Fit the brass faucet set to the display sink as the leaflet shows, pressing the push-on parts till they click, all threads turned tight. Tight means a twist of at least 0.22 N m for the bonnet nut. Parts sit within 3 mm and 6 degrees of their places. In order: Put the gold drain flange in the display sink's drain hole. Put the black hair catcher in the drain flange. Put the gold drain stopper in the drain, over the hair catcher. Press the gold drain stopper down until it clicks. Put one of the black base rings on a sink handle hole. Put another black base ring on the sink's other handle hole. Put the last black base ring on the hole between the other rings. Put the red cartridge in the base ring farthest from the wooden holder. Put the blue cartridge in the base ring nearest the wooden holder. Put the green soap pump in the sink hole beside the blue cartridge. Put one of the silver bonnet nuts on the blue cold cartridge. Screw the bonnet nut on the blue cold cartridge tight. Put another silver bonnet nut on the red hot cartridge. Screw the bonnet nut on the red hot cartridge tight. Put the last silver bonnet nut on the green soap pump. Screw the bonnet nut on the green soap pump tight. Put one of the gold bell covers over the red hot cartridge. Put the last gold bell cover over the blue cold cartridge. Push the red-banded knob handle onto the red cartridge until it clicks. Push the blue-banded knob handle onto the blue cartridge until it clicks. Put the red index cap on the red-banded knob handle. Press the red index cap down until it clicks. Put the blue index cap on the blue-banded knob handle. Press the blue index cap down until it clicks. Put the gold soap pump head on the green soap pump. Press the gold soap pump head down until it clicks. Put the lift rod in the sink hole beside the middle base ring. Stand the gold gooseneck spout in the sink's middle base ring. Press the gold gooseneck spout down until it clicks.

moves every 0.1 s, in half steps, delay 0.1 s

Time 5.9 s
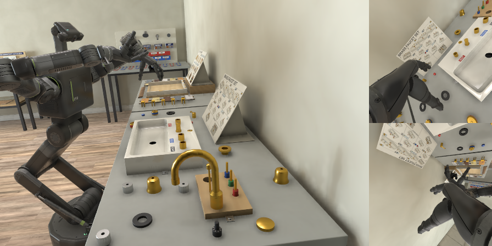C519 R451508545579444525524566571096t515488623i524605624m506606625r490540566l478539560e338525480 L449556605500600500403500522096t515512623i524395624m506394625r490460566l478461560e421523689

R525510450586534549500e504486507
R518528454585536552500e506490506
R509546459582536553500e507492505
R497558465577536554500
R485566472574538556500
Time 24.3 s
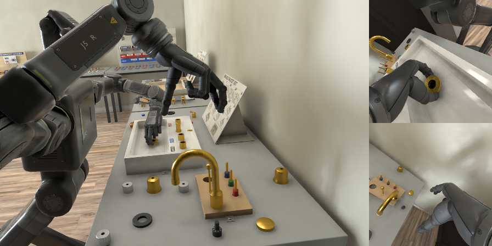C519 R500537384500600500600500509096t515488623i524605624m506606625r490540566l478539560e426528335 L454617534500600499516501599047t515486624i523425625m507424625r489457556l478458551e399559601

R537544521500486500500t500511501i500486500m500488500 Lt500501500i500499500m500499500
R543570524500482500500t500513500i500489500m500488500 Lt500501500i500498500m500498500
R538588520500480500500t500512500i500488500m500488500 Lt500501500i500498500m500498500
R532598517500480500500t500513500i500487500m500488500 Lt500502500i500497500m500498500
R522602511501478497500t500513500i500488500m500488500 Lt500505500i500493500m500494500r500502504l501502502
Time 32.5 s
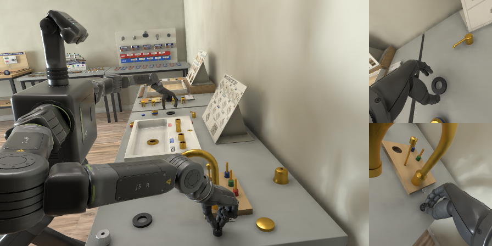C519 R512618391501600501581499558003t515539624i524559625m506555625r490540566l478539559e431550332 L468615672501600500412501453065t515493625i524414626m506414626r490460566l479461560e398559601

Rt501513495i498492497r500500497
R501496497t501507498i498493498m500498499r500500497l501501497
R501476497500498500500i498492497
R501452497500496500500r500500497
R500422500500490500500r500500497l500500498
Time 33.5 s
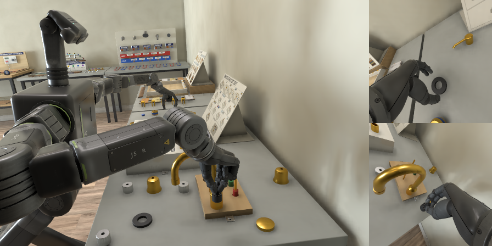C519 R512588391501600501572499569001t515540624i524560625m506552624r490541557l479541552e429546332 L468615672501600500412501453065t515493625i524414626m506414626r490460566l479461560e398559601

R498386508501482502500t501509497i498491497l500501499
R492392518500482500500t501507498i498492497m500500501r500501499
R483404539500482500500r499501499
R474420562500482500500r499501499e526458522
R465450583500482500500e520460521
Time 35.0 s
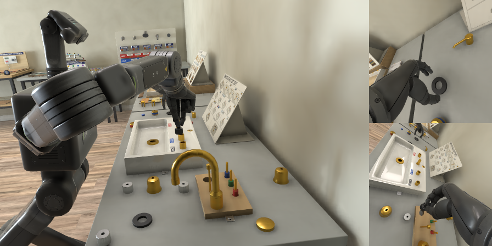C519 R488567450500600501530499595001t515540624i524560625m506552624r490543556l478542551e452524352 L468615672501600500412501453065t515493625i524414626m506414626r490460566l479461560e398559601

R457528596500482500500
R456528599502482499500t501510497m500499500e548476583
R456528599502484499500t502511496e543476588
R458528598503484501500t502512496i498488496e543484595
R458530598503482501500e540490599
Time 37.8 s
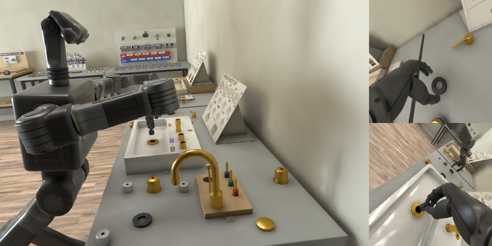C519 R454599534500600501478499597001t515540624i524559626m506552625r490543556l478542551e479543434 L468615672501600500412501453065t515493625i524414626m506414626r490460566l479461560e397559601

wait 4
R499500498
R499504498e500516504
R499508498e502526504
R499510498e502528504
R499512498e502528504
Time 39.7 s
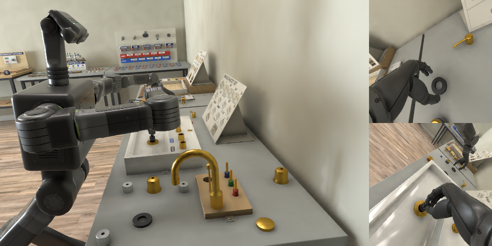C519 R454607534499600501478499597001t515540624i524559626m506552625r490543556l478542551e480554434 L468615672501600500412501453065t515493625i524414626m506414626r490460566l479461560e398559601

R499504498
R498504496
R498504496
R499504498
R499506498e498516505
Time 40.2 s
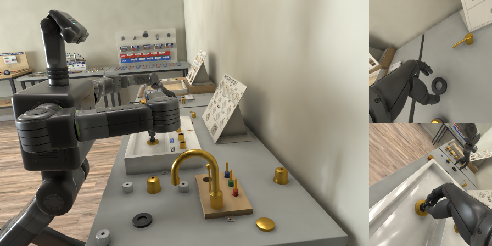C519 R454609534499600501478499597001t515540624i524559626m506552625r490543556l478542551e480556434 L468615672501600500412501453065t515493625i524414626m506414626r490460566l479461560e398559601

R499510498e498526505
R498510496e497528504
R499508498e497520504
R499508498
R499510498
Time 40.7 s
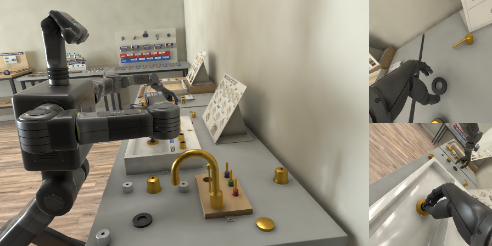C519 R455612534499600501478499597001t515540624i524559626m506552625r490543556l478542551e479561434 L468615672501600500412501453065t515493625i524414626m506414626r490460566l479461560e397559601

R499510498
R498510496t503508498
R498508496
R499506498
R499502498
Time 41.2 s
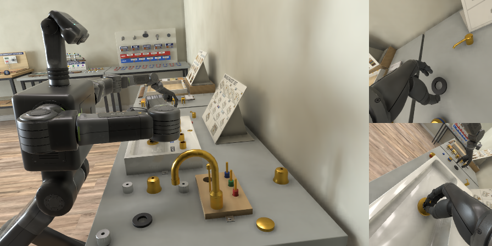C519 R454615534499600501478499597001t515540624i524559626m506552625r490543556l478542551e479563434 L468615672501600500412501453065t515493625i524414626m506414626r490460566l479461560e397559601

hold
hold
hold
Rt502504498i499496498
Rt500501500i500500501
Rt500499500i500501500m500501500
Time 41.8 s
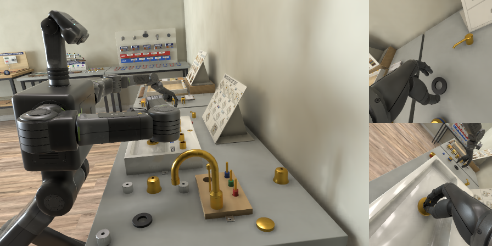C519 R455615534499600501478499597001t515540624i524559625m506552625r490543556l478542551e479563434 L468615672501600500412501453065t515493625i524414626m506414626r490460566l479461560e398559601

Rt500498500i500502500m500502500
Rt500497500i500502499m500503500
Rt500496500i500503500m500504500
Rt500490500i499506500m500510501r500498503l500499503
Rt500489500i499506500m500509501r500499503
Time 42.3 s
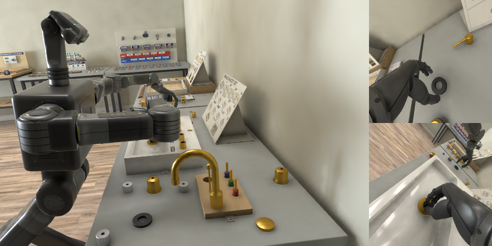C519 R455615534499600501478499597005t515538624i525562625m506555625r490543556l478542551e479563434 L468615672501600500412501453065t515493625i524414626m506414626r490460566l479461560e398559601

Rt500489500i499506499m500506500r500498506l501498506
Ri499500500r500500504l500499503
R499488498t500498500i500498500r500499507l501499506
R499466498t500502500i500497500
R506438490500504500500t500494501i500505500m500509501r500499503l501499503
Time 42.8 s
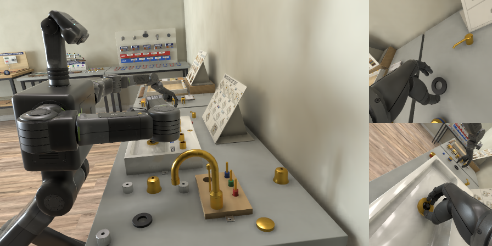C519 R455614534499600501478499597023t515527624i523567625m506563625r490541563l478540557e479563434 L468615672501600500412501453065t515493625i524414626m506414626r490460566l479461560e398559601

R520418478500506500500t500488500i500511500m500514500
R540416460500508500500t500485500i500514500m500516500
R557432442500508500500e514464442
R572454427500510500500i500505500e514476429
R577474424500510500500e511492424
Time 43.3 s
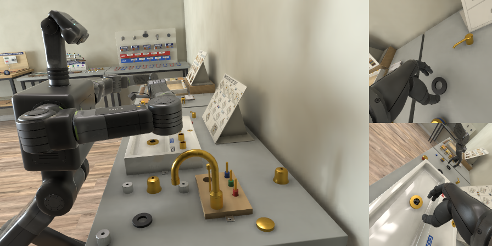C519 R462597527499600501483499599050t515514624i524580625m506579625r490540566l479539560e482554425 L468615672501600500412501453065t515493625i524414626m506414626r490460566l479461560e397559601

R580488420500508500500e507502425
R580496420498508501500
R580498420500510500500
R580500420500510500500
R580500420500508500500
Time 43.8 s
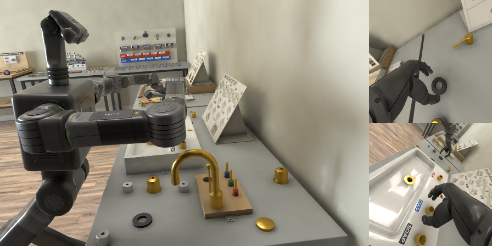C519 R483593506499600501492499600053t515512624i524581625m506581625r490540566l479539560e483554404 L468615672501600500412501453065t515493625i524414626m506414626r490460566l479461560e398559601

R580500420500508500500
R578500417497510499500e490502444
R574500414497510499500e488498445
R570498412499508498500e487502450
R567500409500508500500e484506450
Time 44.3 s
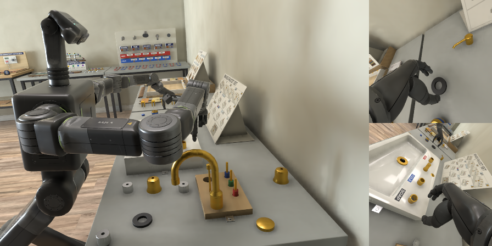C519 R504594485499600501500499600053t515512624i524581625m506581625r490540566l479539560e481556388 L468616672501600500412501453065t515493625i524414626m506414626r490460566l479461560e398559601

R564500404500510500500e482504451
R560502401500510500500e483506452
R556498401499508498500e482504455
R549500398500508500500e481504456
R546498397500510500500e476502456
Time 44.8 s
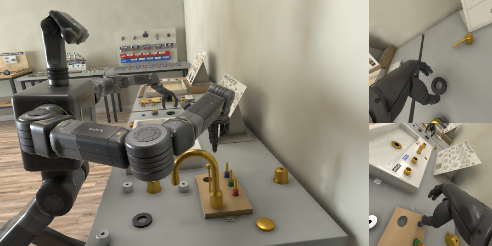C519 R520595461499600501508499600053t515512624i524581625m506581625r490540566l479539560e476558374 L468616672501600500412501453065t515493625i524414626m506414626r490460566l479461560e398559601

R543500395500510500500e478500460
R544500392499510498500
R542500393497508499500
R542500393498508501500
R542504393500510500500
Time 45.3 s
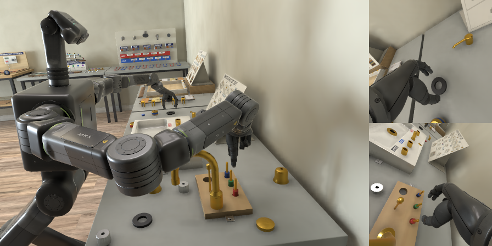C519 R532595433500600501516499599053t515512624i524581625m506581625r490540566l479539560e470559364 L468615672501600500412501453065t515493625i524414626m506414626r490460566l479461560e398559601

R541510396500510500500e490498485
R539518397499510498500e494498489
R538532402499508498500e495506496
R533554414500508500500
R525560436498508501500
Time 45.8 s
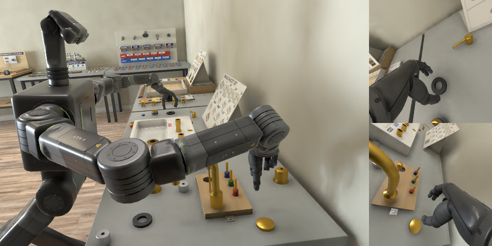C519 R543599407500600501524499597053t515512624i524581625m506581625r490540566l479539560e467560360 L468615672501600500412501453065t515493625i524414626m506414626r490460566l479461560e398559601

R514556463497506499500
R506544481499504498500
R500530491
R500518496500502500500
R501510497
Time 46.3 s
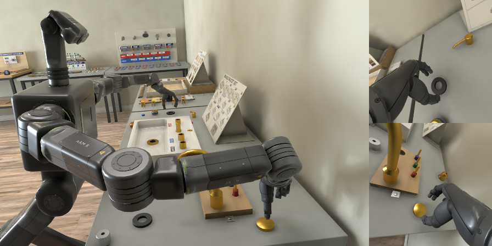C519 R547613397500600500529500596053t515512624i524581625m506581625r490540566l479539560e468565361 L468615672501600500412501453065t515493625i524414626m506414626r490460566l479461560e398559601

R499506498
hold
hold
hold
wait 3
R495516498
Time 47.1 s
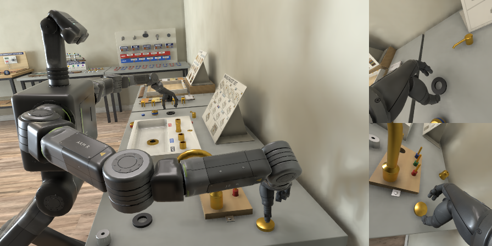C519 R547614397500600500529500596053t515512624i524581625m506581625r490540566l479539560e468566362 L468615672501600500412501453065t515493625i524414626m506414626r490460566l479461560e398559601

R492534498
R493542495
R496538497501502497500
R497530499
R497520499
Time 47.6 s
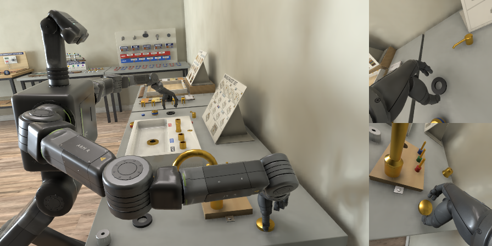C519 R546622397500600500530500596053t515512624i524581625m506581625r490540566l479539560e466570361 L468615672501600500412501453065t515493625i524414626m506414626r490460566l479461560e398559601

R498508496
hold
R499502498
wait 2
Rt500506500i500495500m500495500
hold
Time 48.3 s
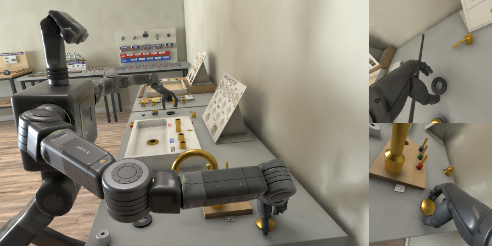C519 R546625397501600500530499595053t515512624i524581625m506581625r490540566l479539560e466571361 L468615672501600500412501453065t515493625i524414626m506414626r490460566l479461560e398559601

hold
Rt500505500i500495500m500496500
Ri500495500m500496500
Rt500504500i500495500m500499500
Rt500500501i500499500
Rt500505500i500499500m500498500
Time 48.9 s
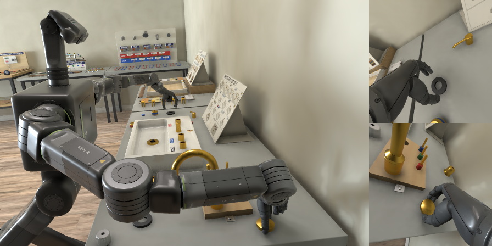C519 R546625397501600500530499595044t515516624i524574626m506575625r490540566l479539560e466571361 L468615672501600500412501453065t515493625i524414626m506414626r490460566l479461560e398559601

Rt500510499i499497499m500496499r500500497l500501498
Rt501512498i499495499m500495499l501500497
Rr500500497
Rt501512498i500494499m500494499r500500497l501501497
R497490499500498500500r500500497l501500497e504488498
R497468499
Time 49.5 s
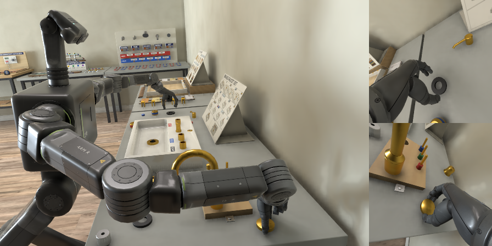C519 R546625397500600500530500595042t515517624i524574625m506574625r490540562l479539556e466571361 L468615672501600500412501453065t515493625i524414626m506414626r490460566l479461560e398559601

R497436506500496500500r500500497l500500498
R491412516500494500500
R482402535500492500500
R473406556502492499500r500501498l500501498
R466424575501490502500e503470501
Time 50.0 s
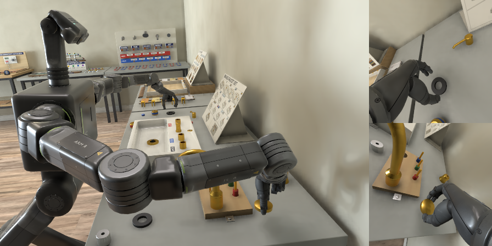C519 R544609401500600500526500597041t515517624i524574625m506574625r490540559l479540553e466564360 L468615672501600500412501453065t515493625i524414626m506414626r490460566l479461560e398559601

R460446590501490502500e508478507
R459468600500490500500r500501499l500501499e508486511
R454482605500492500500e510496515
R455488606502492499500e516496521
R454492607503490501500r499501499l500501500
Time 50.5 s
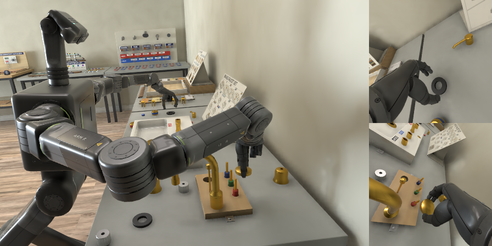C519 R535596424500600499518501598041t515517624i524574625m506574625r490541557l478541551e468559361 L468615672501600500412501453065t515493625i524414626m506414626r490460566l479461560e398559601

R454494605500490500500
R454494605500492500500
R454494603502492499500e524494544
R449494603503490501500e524492548
R444492599502490499500e522492549
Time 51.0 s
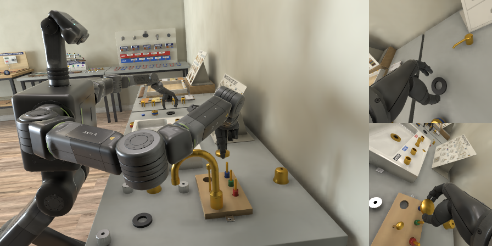C519 R523595453500600500510500600041t515517624i524574625m506574625r490542556l478542551e474558370 L468615672501600500412501453065t515493625i524414626m506414626r490460566l479461560e398559601

R440494599500492500500e524492553
R438494595500492500500
R433496591500492500500
R428490589502490499500
R423492585502490499500
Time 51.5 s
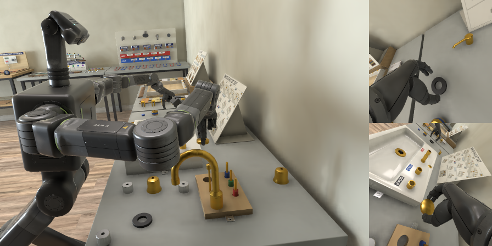C519 R508594479500600499502501600041t515517624i524574625m506574625r490542556l478542551e480556384 L468616672501600500412501453065t515493625i524414626m506414626r490460566l479461560e398559601

R421494582502492499500e513486561
R419494581501492502500e510484565
R418494579501490502500e509486570
R415494578500490500500
R414494576500492500500
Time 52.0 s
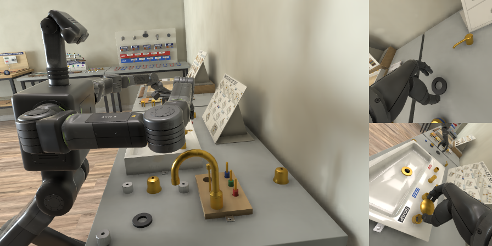C519 R488593501500600500493500600041t515517624i524574625m506574625r490542556l478542551e483553400 L468615672501600500412501453065t515493625i524414626m506414626r490460566l479461560e398559601

R415494578502492499500
R419500576502492499500
R417510577502490499500e489494593
R421526573500490500500e485502586
R427544567500490500500e482516580
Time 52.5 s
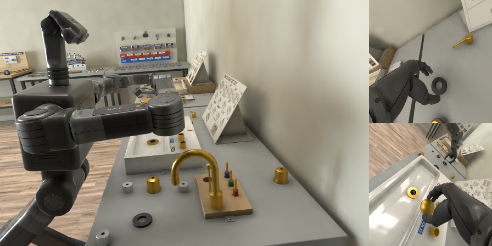C519 R466593522500600500485500599041t515517624i524574625m506574625r490542556l478542551e483551421 L468615672501600500412501453065t515493625i524414626m506414626r490460566l479461560e398559601

R443556549503492501500e483528561
R467556527
R483546511502496499500
R495532503
R496518500500498500500
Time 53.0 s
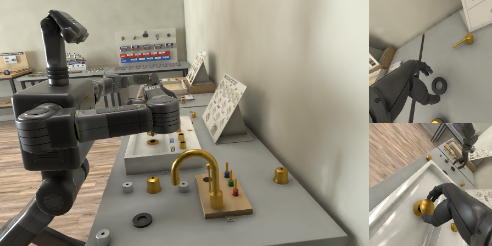C519 R454606534500600500479500598041t515517624i524574625m506574625r490542556l478542551e479557434 L468615672501600500412501453065t515493625i524414626m506414626r490460566l479461560e398559601

R497510499
R499506498
hold
hold
hold
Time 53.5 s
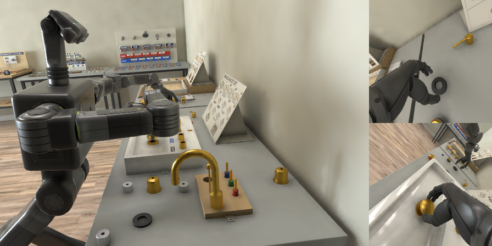C519 R454610535500600500478500598041t515517624i524574625m506574625r490542556l478542551e479559435 L468615672501600500412501453065t515493625i524414626m506414626r490460566l479461560e398559601

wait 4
R499500498
R499504498502500499500
R497508499
R497510499502500499500
R497508499
R499506498
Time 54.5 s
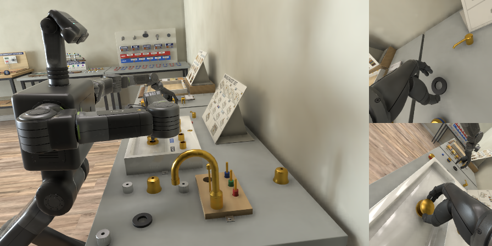C519 R454612535501600501478499598041t515517624i524574625m506574625r490542556l478542551e479560435 L468615672501600500412501453065t515493625i524414626m506414626r490460566l479461560e398559601

R499504498
R499502498
R499504498
R499506498e497516504
R499506498e497518504
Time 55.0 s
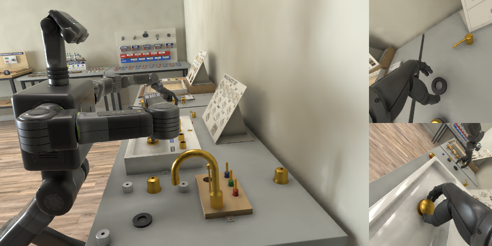C519 R454614535501600501478499598041t515517624i524574625m506574625r490542556l478542551e479561435 L468615672501600500412501453065t515493625i524414626m506414626r490460566l479461560e398559601

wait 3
R499500498t500506499i499497500m500497499
R499498498t500501500i500500501m500499500
Rt500499500i500501500m500501500
Rt500499500i500502500m500502500
Rt500498500i500502499m500503500
Rt500497500i500503500m500503500
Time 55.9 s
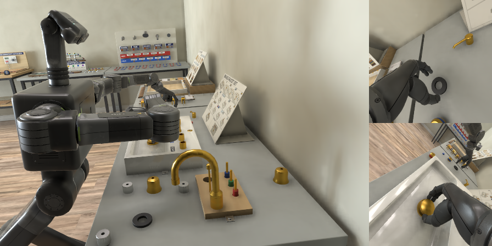C519 R454614535501600501478499598045t515515624i524575626m506575625r490542556l478542551e479563435 L468615672501600500412501453065t515493625i524414626m506414626r490460566l479461560e398559601

Rt500496500i500505500m500505500r500500503l501498502
Rt500498500r500499504l500499503
Rr501497504l501498505
R498496496r500499505l500499503
R498486496t500501500r500500504
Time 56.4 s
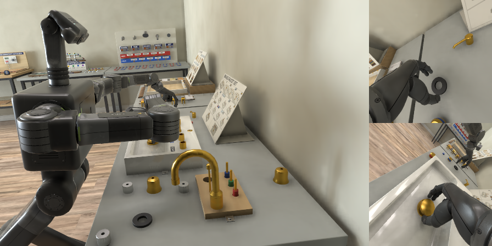C519 R454614535501600501478499598053t515512624i524580625m506581625r490540560l478540555e479563435 L468615672501600500412501453065t515493625i524414626m506414626r490460566l479461560e398559601

R499476498r500500504l500500502
R499476498r500500502
R498482496t500503500i500497500m500497500r500500502l501499503
R500490496501500502500t500509500i500492500m500491500
R502494495t500512500i500488500m500488500r500500501
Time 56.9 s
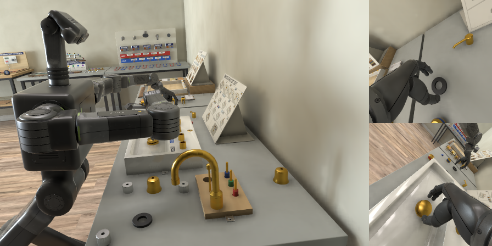C519 R454610535501600501478499598050t515514624i524579625m506579625r490540565l478539558e479561435 L468615672501600500412501453065t515493625i524414626m506414626r490460566l479461560e398559601

R500496496t500511500i500488500m500488500
R498498496t500510500m500495500l500500501
R499504498t500503500i500494500m500495500
R499512498t500503500m500496500
R499512498i500498500m500498500
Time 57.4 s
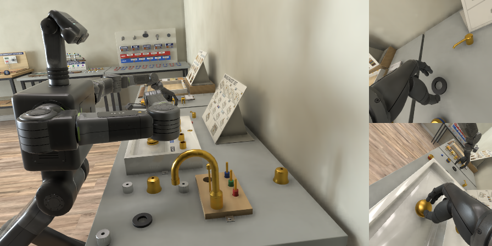C519 R454611534500600501478499598023t515528624i524565626m506566626r490540566l478539560e479562434 L468615672501600500412501453065t515493625i524414626m506414626r490460566l479461560e398559601

R499510498t500506499i499497499m500497499r500500499l501501499
R498512496t501511497i499495498m500495498r500500497l501500497
R498516496t501511497i499495499l501500497
R500520496r500500497l501500497
R500524496r500500497l501500497
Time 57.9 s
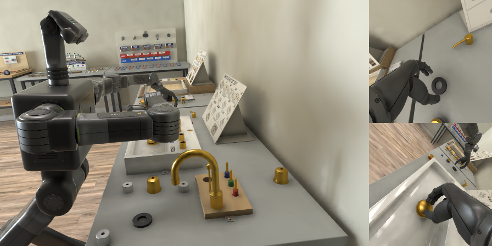C519 R454612535500600502478498598019t515529624i523562625m506563624r490540563l479539557e479563434 L468615672501600500412501453065t515493625i524414626m506414626r490460566l479461560e398559601

R500526496
R500530496r500500497l500500498
Rr500500497l500500498
R500528496496500500500
Rr500501498l500501498
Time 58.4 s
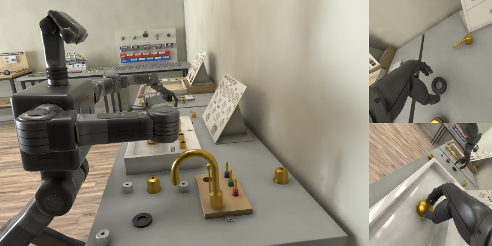C519 R454612535500600503478497598018t515529624i523562625m506562624r490540559l479539553e479563434 L468615672501600500412501453065t515493625i524414626m506414626r490460566l479461560e398559601

hold
hold
R500514496500500500500i500496499r499501499l500501499
R498500496
R499498498
R497496499t501509498i499497499r500501499l500501499
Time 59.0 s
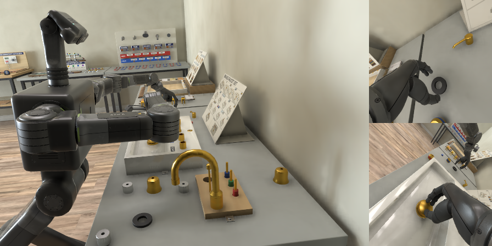C519 R454612535500600502478498598014t515531624i524561625m506560623r490541557l478541551e479563434 L468616672501600500412501453065t515493625i524414626m506414626r490460566l479461560e398559601

R497478495t500504500i499500500
R500456487t500501500i500502500m500501501
R503442460500498500500t499491502i501508502m500507502r500500502l500499501e512464471
R503442430t499478502i501519502m501518502r500499504l501498505e517464443
R505456404500496500500t499471502i501525501m500524501r500498508l500499506e519476419
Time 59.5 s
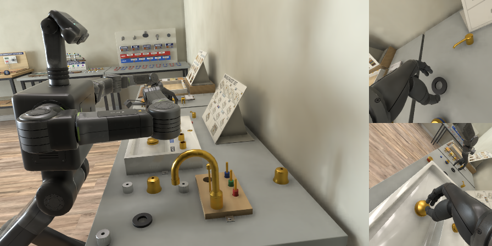C519 R454605532500600502478498597009t516537623i523561625m506561624r490542556l478542551e480559431 L468615672501600500412501453065t515493625i524414626m506414626r490460566l479461560e397559601

R504474391m500520500r500499505l501498507e516490407
R506490385498496501500t500487500i500511499e511500398
R505498388r500500502e503504396
R504504386498496501500r500500502e494508394
R504504386r500500502e486508391
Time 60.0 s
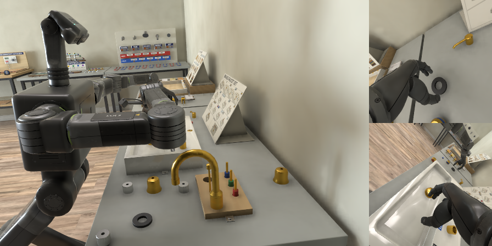C519 R455598505500600502475498597063t515508625i524586625m506586625r490540564l479539559e483556405 L468615672501600500412501453065t515493625i524414626m506414626r490460566l479461560e398559601

R505506383498496501500r500500502e478508389
R504506386498496501500r500500501
R504504386498496501500
R505504388
R506506385498496501500
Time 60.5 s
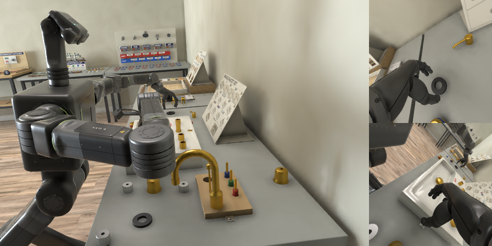C519 R456600476500600502472498596064t515507625i524586625m506586625r490540566l479539559e476559375 L468615672501600500412501453065t515493625i524414626m506414626r490460566l479461560e398559601

R506506385e426502394
R506504385498496501500e418496399
R507504387
R506506385498496501500
R505506388
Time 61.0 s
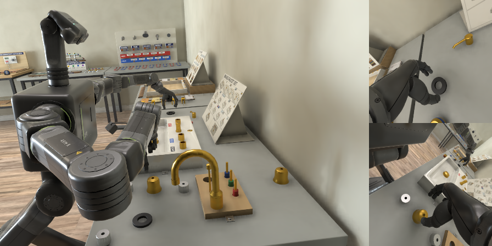C519 R458601446500600501470499595064t515507625i524586625m506586625r490540566l479539559e455560347 L468615672501600500412501453065t515493625i524414626m506414626r490460566l479461560e398559601

R507512387498496501500
R508518389498496501500
R507528396
R507538408497496499500
R505542434
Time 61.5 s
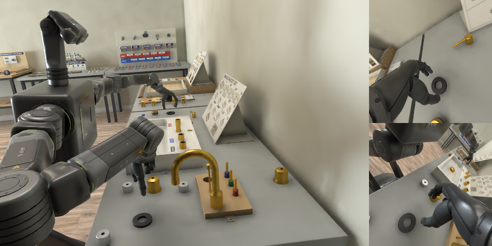C519 R459605418500600501467499594064t515507625i524586625m506586625r490540566l479539559e428558331 L468615672501600500412501453065t515493625i524414626m506414626r490460566l479461560e398559601

R503540460
R503530480
R504522491
R503514496500500500500
R499510498
